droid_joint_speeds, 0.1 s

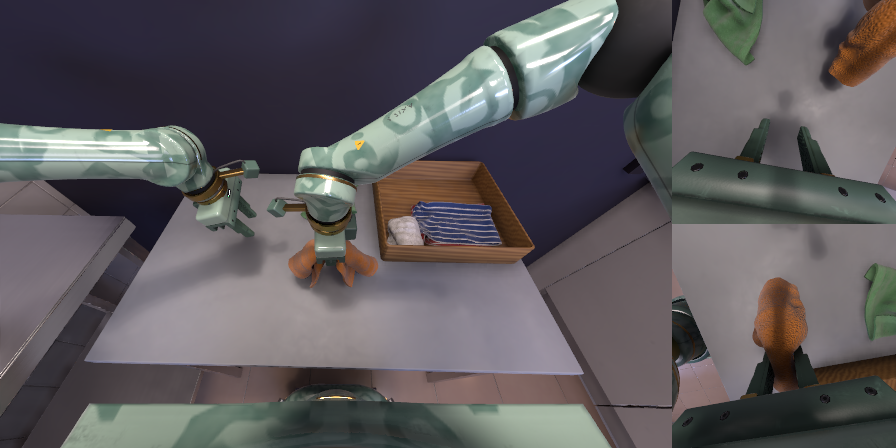R joints 122 3 -121 109 -97 67 -14, 389 12 937, 7 0 -100, 100 5 7, 25. L joints 115 51 -120 116 107 -64 -6, 468 198 937, 15 -22 -96, -99 -8 -14, 40. Torso joints 309. Base. Head 0 52. Camera 153 0 1337, 62 0 -79, 0 -100 0

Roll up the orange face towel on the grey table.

[-0.05, -0.18, 0.17, 0.16, 0.10, 0.09, 0.30, 0.78, 0.00, 0.00, 0.00, 0.00, 0.00, 0.00, 0.00, 0.64, 0.000, 0.000, 0.000, 0.00, 0.00, 0.00]
